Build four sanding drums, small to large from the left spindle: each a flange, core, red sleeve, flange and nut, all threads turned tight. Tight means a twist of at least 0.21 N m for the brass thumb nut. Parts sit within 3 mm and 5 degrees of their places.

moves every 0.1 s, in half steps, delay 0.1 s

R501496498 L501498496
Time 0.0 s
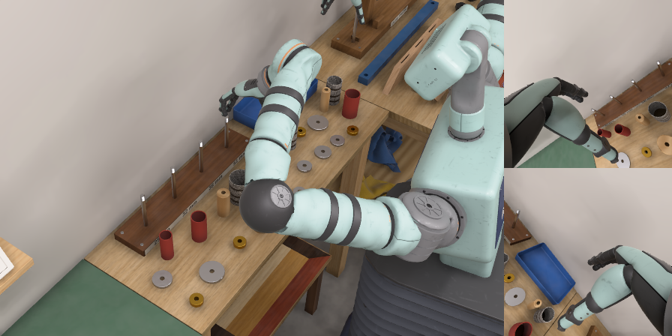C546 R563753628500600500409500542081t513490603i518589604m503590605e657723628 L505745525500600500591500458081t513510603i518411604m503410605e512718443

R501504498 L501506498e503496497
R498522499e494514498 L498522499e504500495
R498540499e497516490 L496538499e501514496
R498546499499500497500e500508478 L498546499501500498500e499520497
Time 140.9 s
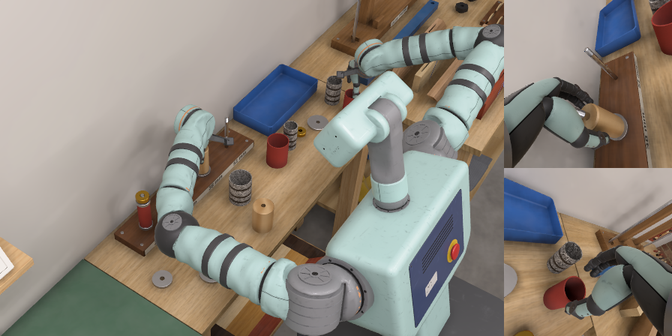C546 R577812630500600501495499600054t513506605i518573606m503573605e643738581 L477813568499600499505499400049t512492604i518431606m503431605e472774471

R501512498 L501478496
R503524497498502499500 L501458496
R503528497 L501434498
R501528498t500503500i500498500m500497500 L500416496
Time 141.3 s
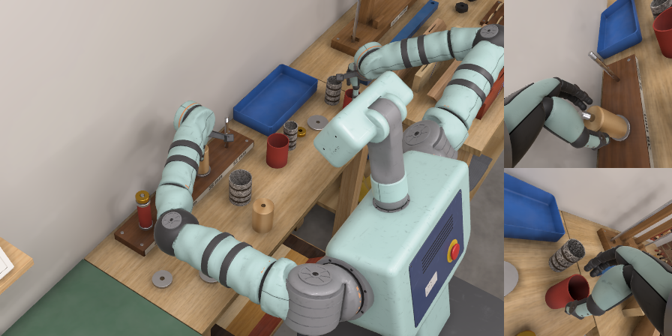C546 R577815630500600500495500600054t513506605i518573606m503573605e642739582 L477808568499600499505499400050t512492604i518430606m503430605e471772471

R501520498t500508500i500493500m500492500 L499414487
R501508496t500511500i500489500m500488500 L495424474t500502500i500497500m500497500
Rt500502500i500499500m500499500 L490448455t500503500
Rt501507499i500496499m500498499 L485472434
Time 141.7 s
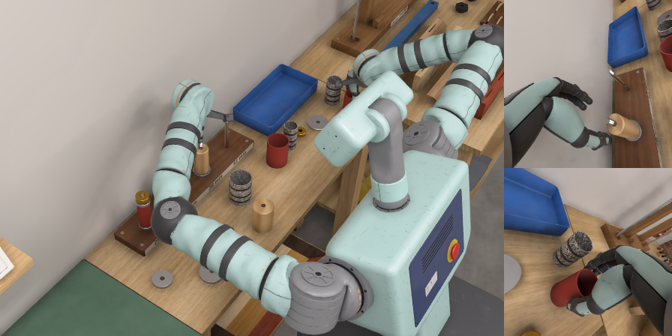C546 R577820630500600500496500600042t513512605i518567606m503566605e641740584 L477791565499600499505500400051t512492604i518429606m503429605e470762470

Rt501513498i500494499m500497499 L479498417
Rt501517497i500489498m500494499 L477520407
L475534404499500497500
R501494498t501515497i499488498m501493499 L477542405
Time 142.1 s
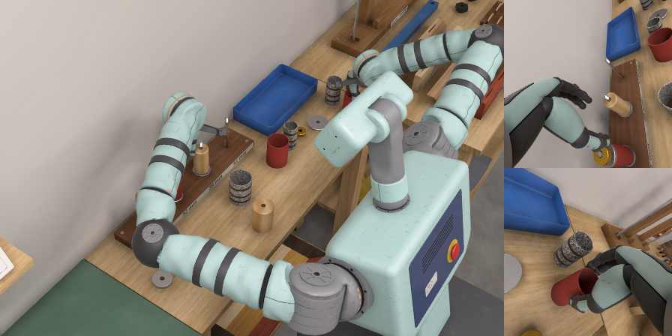C546 R577820630500600500496500600037t513516604i518566605m503565605e641740584 L473790549499600500505500400055t512495604i518427606m503427605e462763454

R499478497 L479546406
R494460493502498501500t501516497 L478546408
R477444482502492501500m500494499 L478546408
R455436472500486500500 L478548408
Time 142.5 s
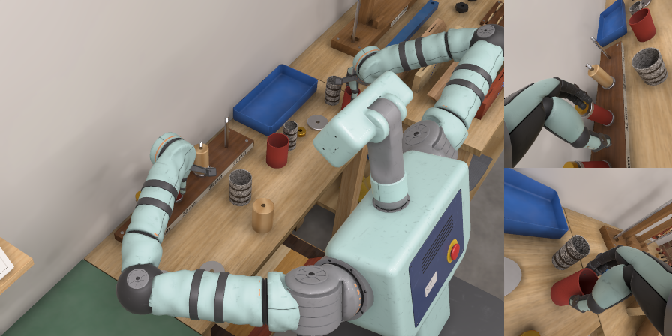C546 R577816630500600500495500600036t513516604i518565605m504564605e642739582 L468800529499600500505500400056t512495604i518427606m503427605e458769434

R438442461500482500500 L478548408
R424454453500478500500 L478546408500500500500
R415464447500474500500 L478546408
R414470447500474500500 L480546410
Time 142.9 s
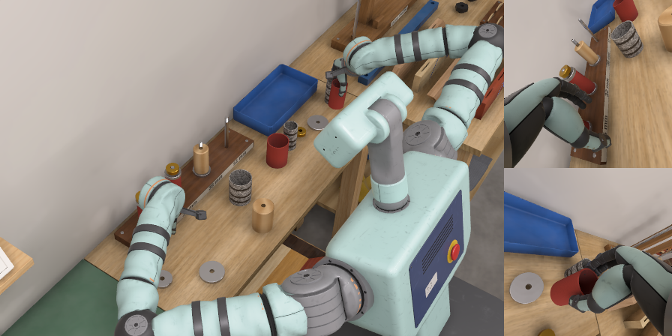C546 R564804621500600500482500598036t513515604i518564605m503564605e640740584 L464811509499600500505501400056t512495604i518427606m503427605e460773412

R414474447499474502500 L481548417
R414476447499474502500 L483550429
R414476447500474500500 L488544450
R414476447500474500500e423518532 L494536472
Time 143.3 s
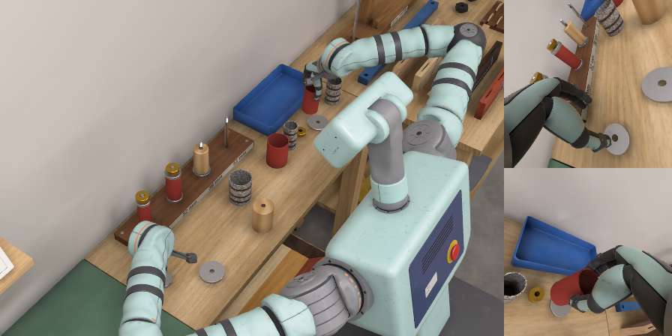C546 R545799610500600500463500593036t513515604i518564605m503564605e628745592 L460822491499600501505501400056t512495604i518427606m503427605e466773395

R414474447499474502500 L498520488
R415474447499474502500
R416474445500474500500
R416474445500474500500
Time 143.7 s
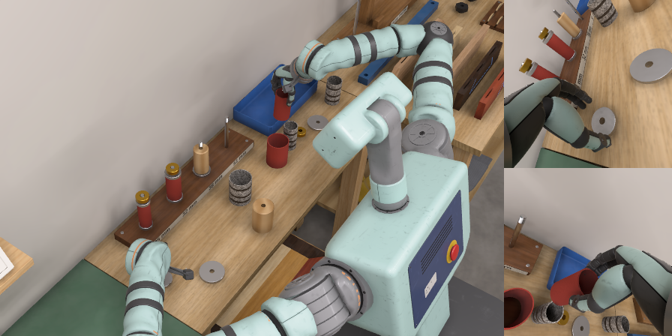C546 R525794598500600500445500584036t513515604i518564605m503564605e611749598 L459827487500600500505500400056t512495604i518427606m503427605e468775392

R414476447499474502500
R414476447499474502500
R415474447499474502500
R415474447499474502500
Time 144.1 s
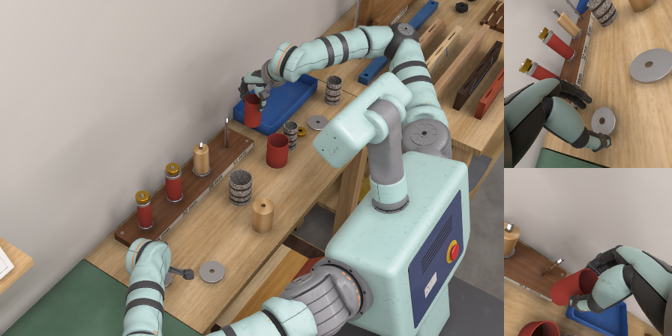C546 R506789586501600500430501571036t513515604i518564605m503564605e592751599 L459827487500600500505500400056t512495604i518427606m503427605e468775392

R415474447499474502500
R417476448501474503500
R423482450501476503500
R434490459499480502500
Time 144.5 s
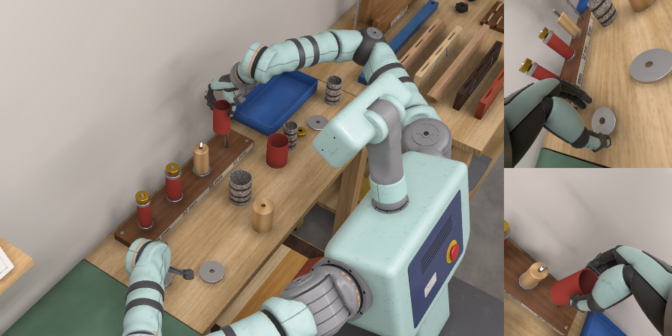C546 R487784574501600500417501556036t513515604i518564605m503564605e573752594 L459827487500600500505500400056t512495604i518427606m503427605e468774392

R456502474499486502500
R477512487
R493510495499498502500
hold
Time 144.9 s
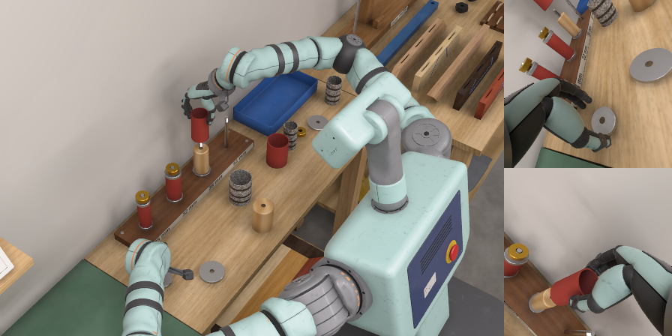C546 R476785567501600500412501547036t513515604i518564605m503564605e563754590 L458827487500600500505500400056t512495604i518427606m503427605e468774392

hold
hold
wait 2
R504498501 L504496501
R506498502
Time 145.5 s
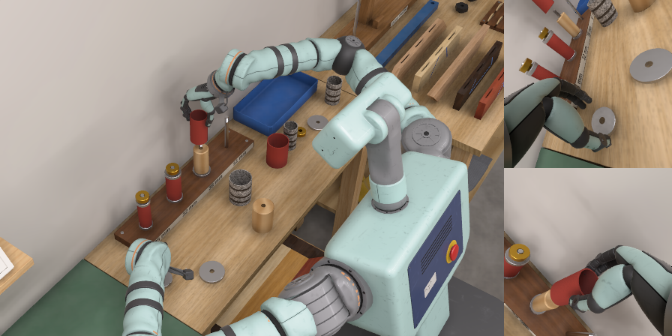C546 R476785567500600500411500546036t513515604i518564605m503564605e563754590 L459827487500600500505500400056t512495604i518427606m503427605e468774392

L504496501
R504496500
hold
Rt500516496i500490498
R503500499503500499500
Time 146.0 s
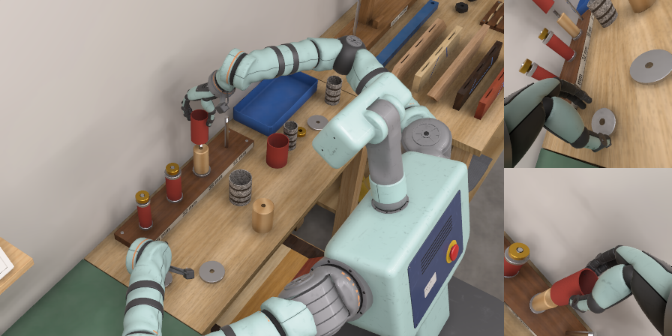C546 R477786567500600500411500546036t513515604i518564605m503564605e564754590 L459827488500600500505500400056t512495604i518427606m503427605e467775392

R503508497507500498500
R504518495507500498500
R505526498
R504530500
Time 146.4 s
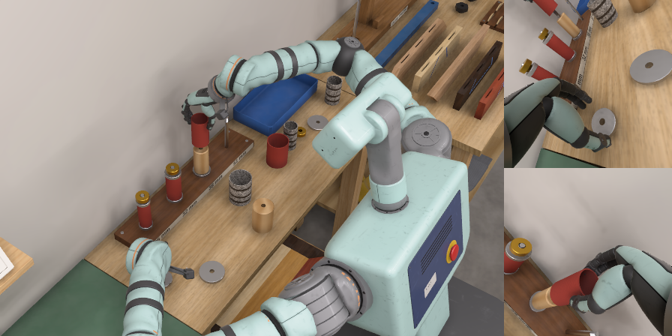C546 R477789567501600503411500546036t512516604i518564605m503564605e563755590 L459827488500600500505500400056t512495604i518427606m503427605e468775392

R502526501
R502526501
R503530499
R503540499
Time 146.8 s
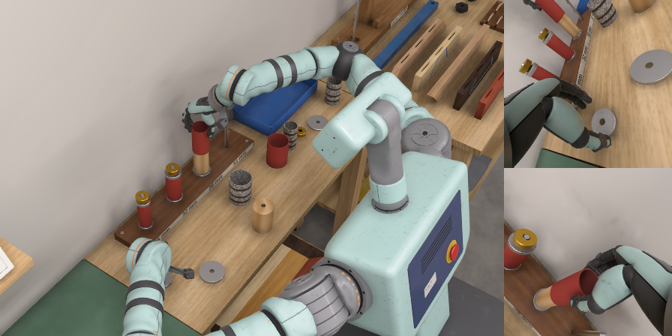C546 R477796567501600503411500546036t512516604i518564605m503564605e563759590 L459827488500600500505500400056t512495604i518427606m503427605e468775392

R503548499
R504550500
R504546500
R503538499t501509499i500495500m500496499
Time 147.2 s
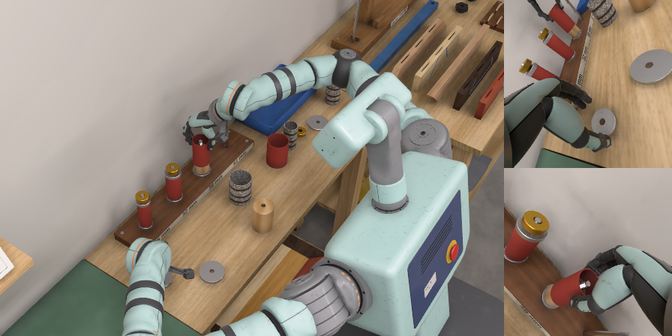C546 R477807567501600503411500546036t512516604i518564605m503564605e563765591 L459827488500600500505500400056t512495604i518427606m503427605e467775392

R503528499t500501500i500499500m500499500
R503516499t500499500i500501500m500501500
Rt500499500i500501500m500502500
Rt500498500i500502500m500502500
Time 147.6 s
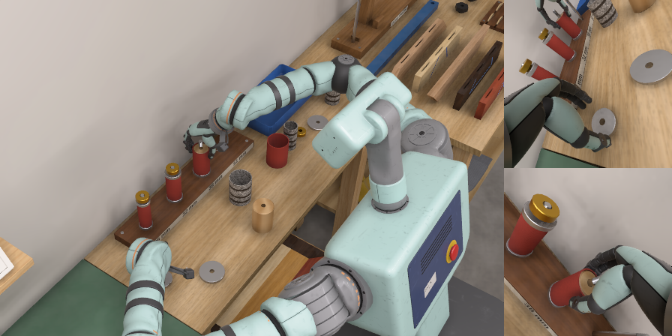C546 R477813567501600504411500546039t512514604i518566605m503566605e563769591 L459827488500600500505500400056t512495604i518427606m503427605e467775392

Rt500498500i500502500m500503500
Rt500492500i500508500m500507500
R504496501t501493500i500506500m500506500
hold
hold
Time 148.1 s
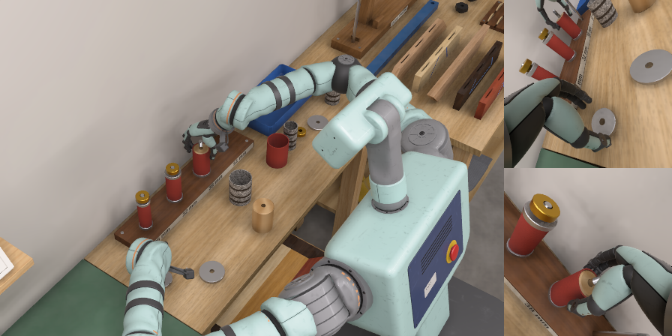C546 R477812567501600503411500546052t512508604i518572605m503572605e563769591 L459827488500600500505500400056t512495604i518427606m503427605e467775392

R503478499 L502510501501500498500
R503458499 L500522500503500499500
R507438503 L500526500
R516426508500502500500t500504500i499497500m501497500 L502524501t500497500i500501500m501503500
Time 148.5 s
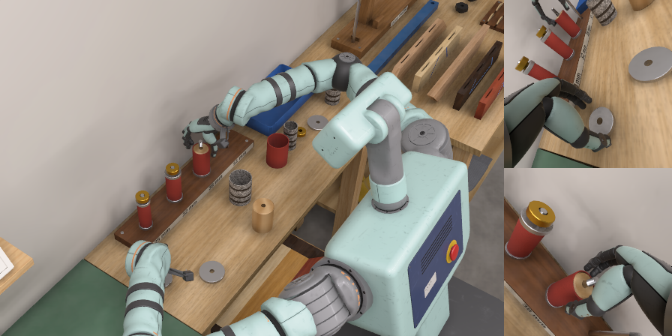C546 R477808567501600503411500546055t513506604i518573605m503573605e563766591 L459830488500600501505501400056t512495604i518427606m503427605e468776392

R533434520500508500500t500506500i499495500m501495500 L504516500t500491500i500507500m501508500
R552452531500512500500i500495500 L504506500t500488500i500511500m500511500
R571476543498516499500t500502500i500499500m500499500 L502506501m500505500
R583494552498518499500t500506500i500497500m500498500 Lt501494500i500505500m500505500
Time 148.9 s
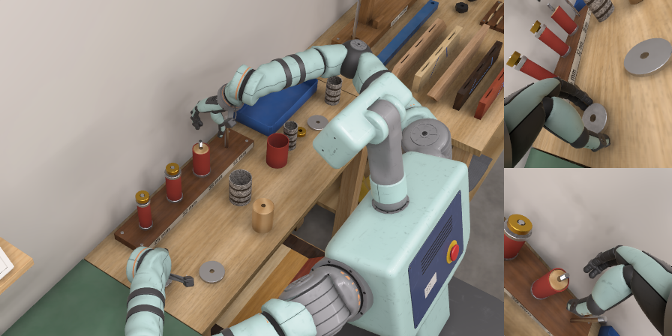C546 R486795572501600503415499552045t513511604i518569605m504569605e573757595 L459833488500600501505501400046t511492604i518434606m503434605e468778392

R588510556498520499500t500501500i500499500m500499500 Li500504500m500503500
R588520554498520499500t500505500i500496500m500497500 Lt501497500m500502500
R587526552500520500500t500499500i500499500m500499500 Lt501492499i500505499m500502499
R587528552500520500500m500499500 Lt501489499i500506498m500502499
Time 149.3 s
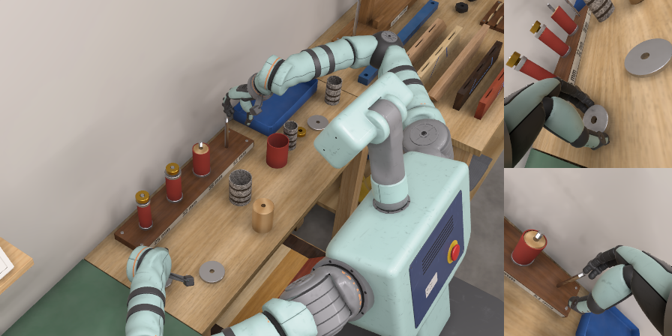C546 R502797583501600502422500562041t513513604i518567605m504568605e588756599 L459833488500600501505501400043t512492605i518436606m503437605e468779392

R585526551498520499500
R585526553498520499500 L501502498t501488499i500506499m500503499
R585528553500520500500t500499500 L501488503m500503500
R583530550500518500500 L505468510502502501500
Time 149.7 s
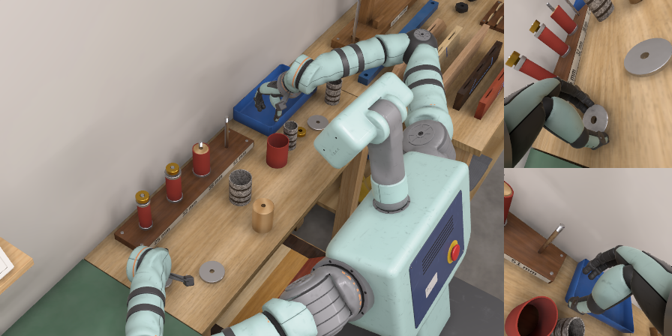C546 R521804595501600501432500574041t513513604i518566605m504567605e608755599 L459833488500600501505501400041t512491604i518438605m503437605e468779393

R582536548500518500500 L510446530502506501500
R576546543499516502500 L515434553500508500500
R553556529500512500500 L521434573500510500500
R529562518500508500500 L522440582500512500500
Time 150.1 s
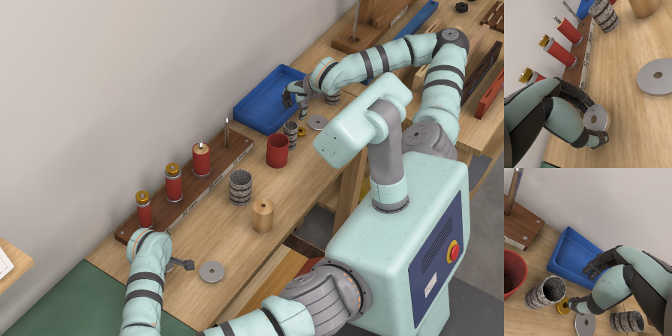C546 R538812606499600501443499582042t513512604i518566605m504567605e625751595 L460824495500600501501501400040t512490604i518437605m503437605e465776398

R512556507 L522444586500512500500
R504542500 L524444587502512501500
R501520498 L525444585502512501500
L525444585502512501500
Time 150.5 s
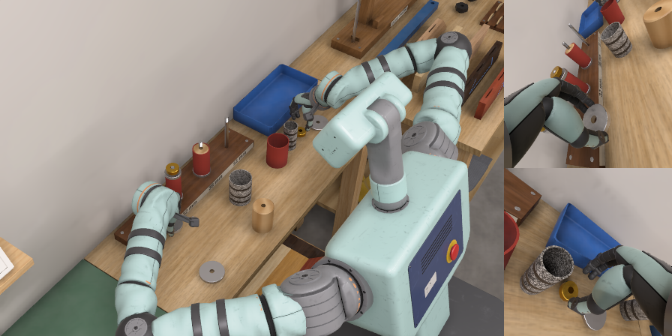C546 R542825608500600500446499584042t513512604i518566605m504567605e625754595 L464812514500600500492500400040t512490604i518437605m503437605e459775417

L525446585502512501500
L523446584502512501500
L523446584502512501500
L523446584502512501500
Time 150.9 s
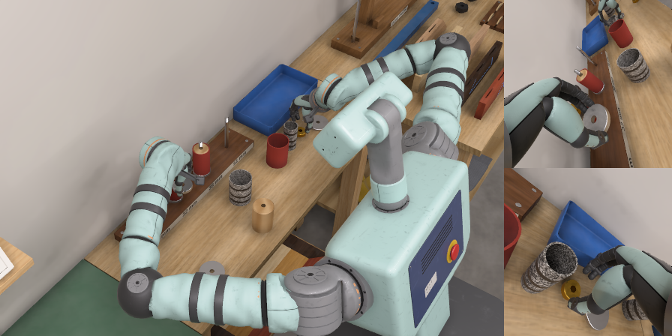C546 R542826608500600501446499584042t513512604i518566605m504567605e625755596 L469800533501600500483501402040t512490604i518437605m503437605e459771439

L524450587502512501500
L524456587502512501500
L523472584502512501500
L519490576502512501500
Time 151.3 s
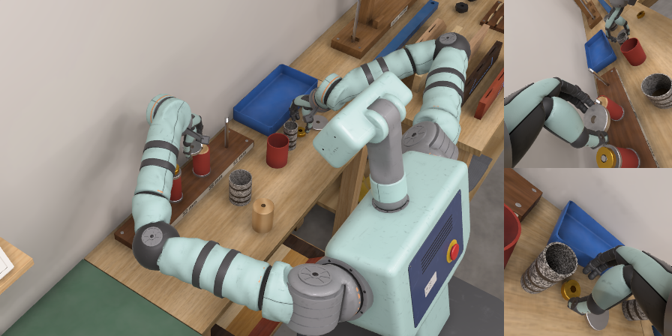C546 R542826608500600501446499584042t513512604i518566605m504567605e625755596 L474790553501600500473500404040t512490604i518437605m503437605e465764460

L514516557502508501500
L509538536502504501500
L504546517
L500538504
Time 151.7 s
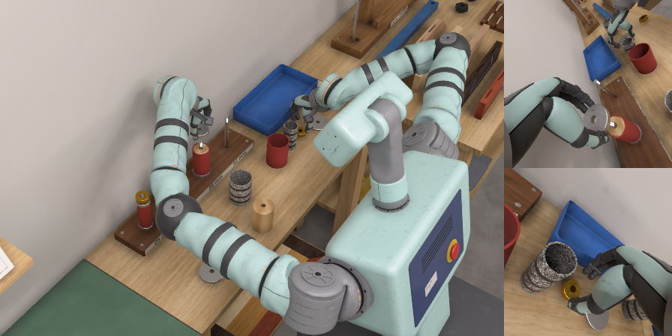C546 R542826608499600501446499584042t513512604i518566605m504567605e625755596 L477793567501600500467500406040t512490604i518437605m503437605e473765474

L501520498503500499500
L501504496
hold
hold
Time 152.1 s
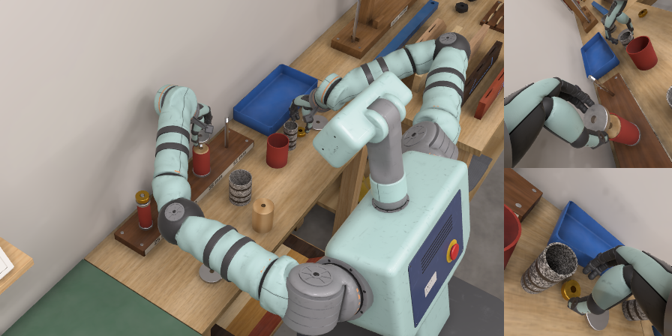C546 R542826608499600501446499584042t513512604i518566605m504567605e625755596 L477799568501600501466501406040t512490604i518437605m503437605e473769475

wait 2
R500496496 L498498495
L498498493
R500496496 L500496494
hold
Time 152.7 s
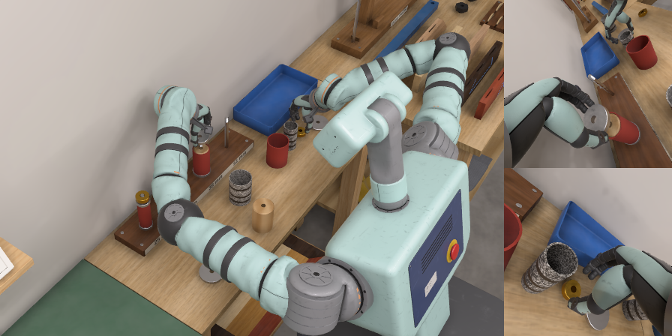C546 R542826608499600501446499584042t513512604i518566605m504567605e625755596 L477799567501600501467501406040t512490604i518437605m503437605e473769474

hold
L503502497502500505500
L505506498503500510500
L504508500
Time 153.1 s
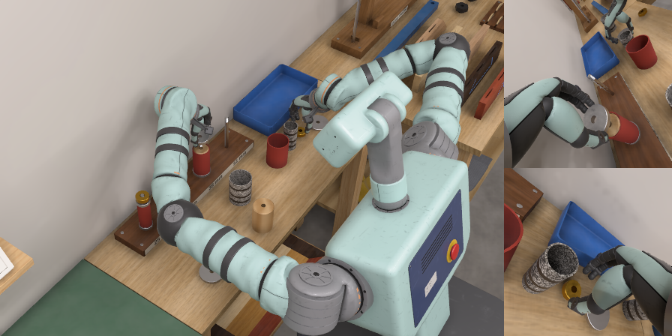C546 R542826608499600501446499584042t513512604i518566605m504567605e625755596 L477799567500600501467501406040t512490604i518437605m503437605e473769474

L501510498501500503500
L501512496
L501514496
L501516496
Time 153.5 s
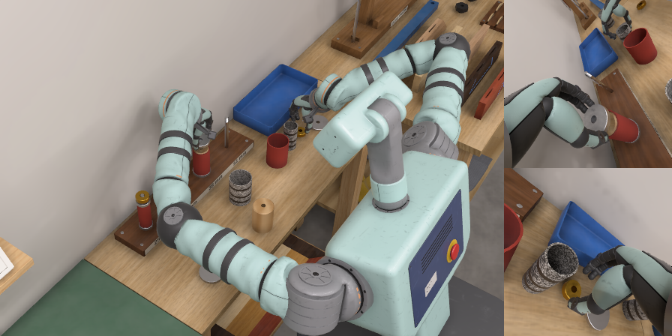C546 R542826608499600501446499584042t513512604i518566605m504567605e625755596 L477802568496600502467501406040t512490604i518437605m503437605e473771473

L501518496t500492500i499505500
L501514496t500497500i500502500m500501500
L501508496t500501500i500499500m500499500
Lt500501500
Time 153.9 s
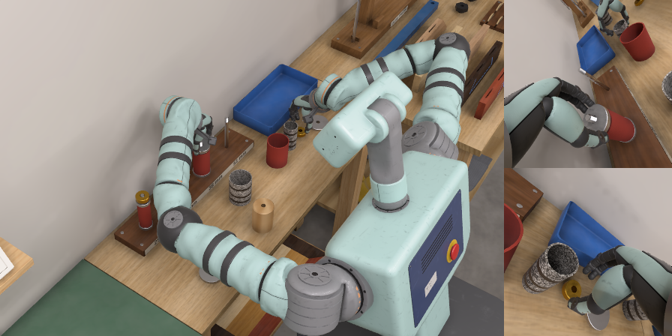C546 R542826608499600500446499584042t513512604i518566605m504567605e625755596 L477806568496600502466501406041t512490604i518437606m503437606e473773473

Lt500502500i500498500m500498500
L499496497t500502500i500497500m500497500
Lt500505500i500493500m500493500
Lt501504500i500492500m500491500
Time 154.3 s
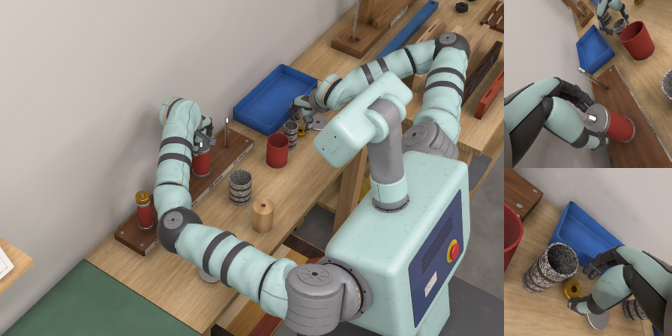C546 R542826608499600501446499584042t513512604i518566605m504567605e625755596 L477807568496600502466501406048t512493604i518433605m503433606e473773473

L501496496t501502500m500493500
hold
R501498498 L501492496
R501508498 L500476494
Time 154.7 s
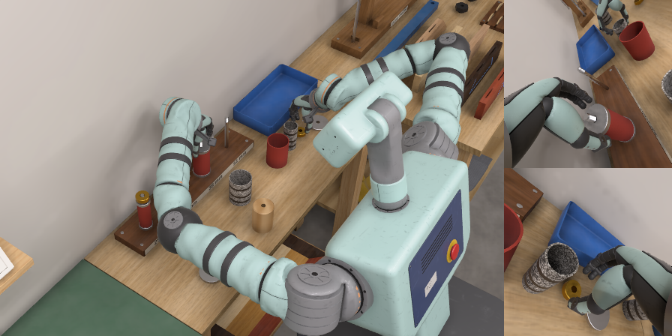C546 R542826608499600501446499584042t513512604i518566605m504567605e625755596 L477807568496600502466501406056t512495604i518427605m503426606e473773473

R501518498499500497500 L503460488t500502500i499497500m500498500
R501522498 L504454469500502500500t500506500i499493500m500494500
R501520498t500503500i500497500m500497500 L506456446500504500500e471480459
R500514496t500508500i500492500m500491500 L507476421501504498500i500496500e459492434
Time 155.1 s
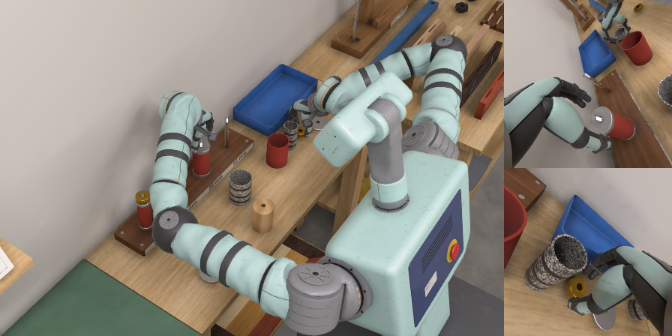C546 R542830608501600500446501584042t513512604i518566605m504567605e624757596 L478799563496600502466501406064t512499604i517422606m503423606e471770471

R500506496t500502500i500499500m500499500 L509498400499504497500
Rt500506499i500497499m500498499 L510518392497506497500
Rt500503500i500496500m500496500 L510532392497506497500
L511540395499506497500
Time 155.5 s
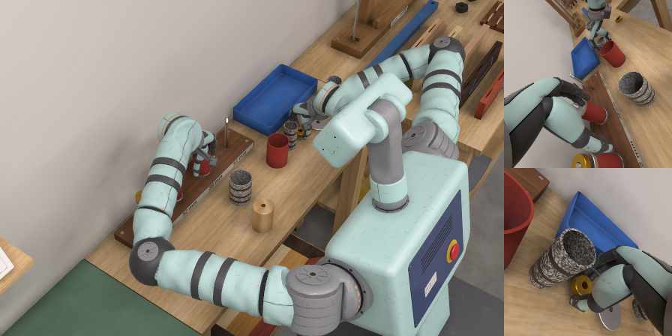C546 R541832608501600500446500584032t513518604i518562605m504562605e623759597 L480800543497600503462501407069t512501604i518420606m503420606e462771453

Rt500503500 L511542395499506497500
Rt500502500i500500499m500500499 L510542394497506497500
R501494498t501507499i500498499m500499499 L510544394497506497500
R501478498t501512498i500495499m500498499 L511544397497506497500
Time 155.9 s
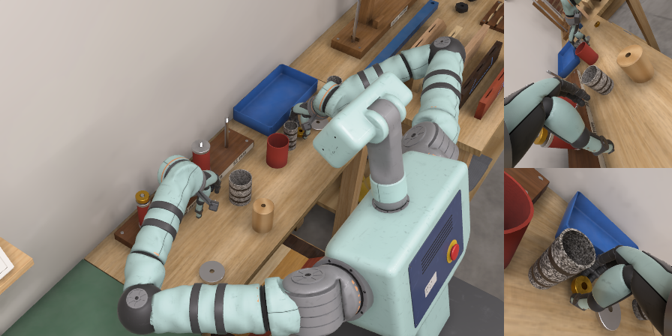C546 R542832608501600500446500584028t513518605i518559605m504559605e623758597 L483810520499600503459502409069t512501604i518420606m503420606e459777431

R501456498t501512497i500494499m500497499 L511544397496506499500
R501428498t501511497i500492498m500495498 L511546401498506499500
R499408497500498500500t500511497i499491498m500494498 L509548411499506497500
R488408491500490500500 L506546436
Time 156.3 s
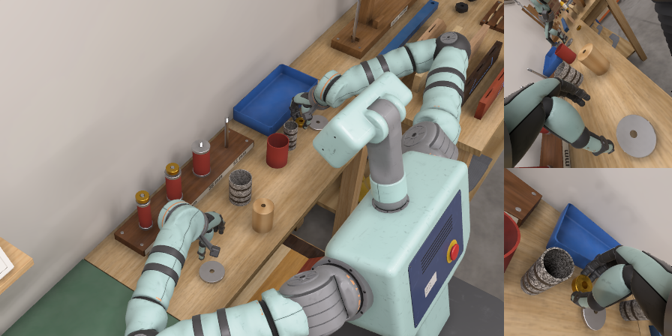C546 R541818608500600500445500584026t513521604i518559605m504559605e626752595 L486822497500600502455502411069t512501604i518420606m503420606e463780404

R474422483500480500500m500495499 L503538465
R462442476500472500500 L501522486
R455460472500466500500e475502509
R452474470500464500500e470502512 L503498499
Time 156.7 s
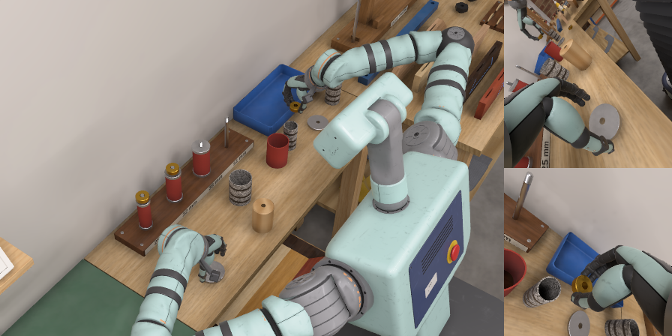C546 R535806604501600500432500574025t513520604i517558605m503559605e625750594 L486827492500600502454501411069t512501604i518420606m503420606e465782400

R450480468499462502500e467510513
R451484466499462502500
R452486468500462500500
R452488468500464500500
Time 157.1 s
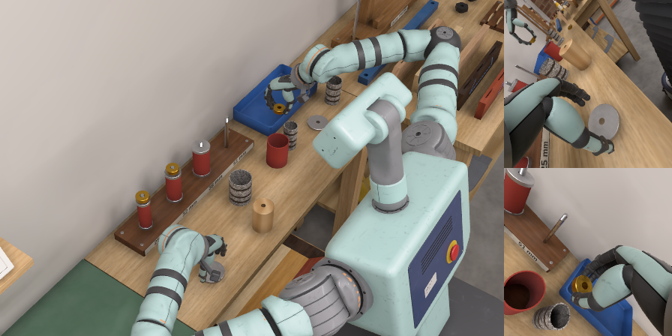C546 R523802596501600500412501548025t513520604i517558605m503559605e617752597 L486827492500600501454501411069t512501604i518420606m503420606e465782400

R452488468500464500500
R452486468499462502500
R452486468499462502500
R452488468500464500500
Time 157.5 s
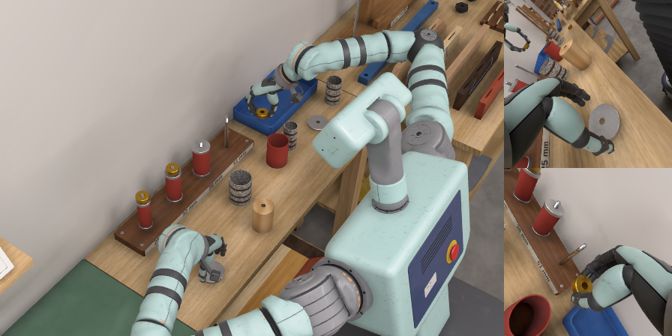C546 R513800590501600500403501525025t513520604i517558605m503559605e610755599 L486827492500600501454501411069t512501604i518420606m503420606e465782400

R452488468502464501500
R452488468501462503500
R452488468499462502500
R452486470500464500500
